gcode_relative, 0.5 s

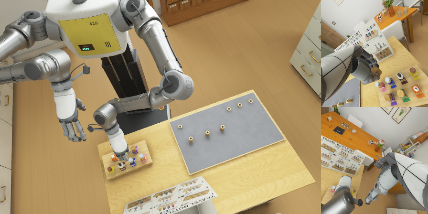R 562 10 548, 0 0 -100, 100 0 0, 104, tips 9 -10 133, 25 112 135, 7 113 135, -11 113 131. L 577 68 223, -1 0 -100, -93 -38 0, 16, tips 16 -33 134, 26 -66 136, 7 -66 135, -11 -47 60. Base. Camera 951 365 1253, -51 -9 -86, 5 99 -13

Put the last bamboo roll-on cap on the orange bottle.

T1 G91 G1 X-0.1 Y-1.3 Z0.1
T2 G91 G1 X-36.1 Y-85.9 Z-35.5 A0.1 B-0.5 C11.5 S1.4
